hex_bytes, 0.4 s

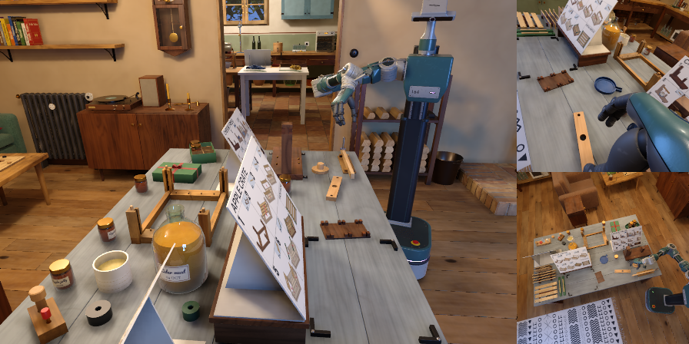R 368 381 1399, 22 93 -31, -81 0 -59, 61, tips 15 9 124, 24 85 125, 6 84 126, -10 40 66, -21 40 59. Base. Camera 656, -1 40 92, 100 1 0

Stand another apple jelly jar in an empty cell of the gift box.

8077FE8028008008005D9800800800800800800800800800800800800800800800CE0AFD605
